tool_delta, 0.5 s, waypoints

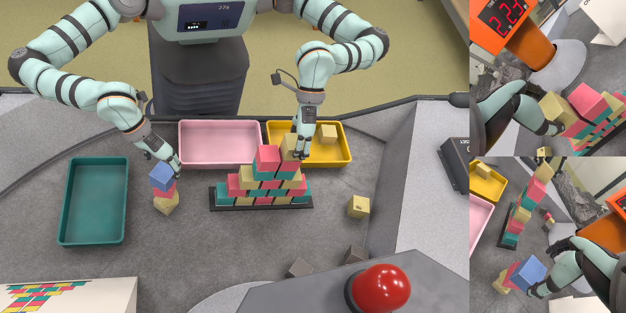R -73 799 467, 0 100 0, 87 0 -49, 68, tips 12 -1 104, 18 79 105, 3 80 106. L 242 734 510, -1 100 -1, -9 1 100, 45, tips 13 -10 104, 18 -67 105, 3 -67 105. Base. Camera 1031, 11 84 53, 99 -13 0

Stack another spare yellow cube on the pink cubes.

R500500500500500500499t500500500i500500500m500500500 L500500502500500500507t500504500i500497500m500496500 B500500500
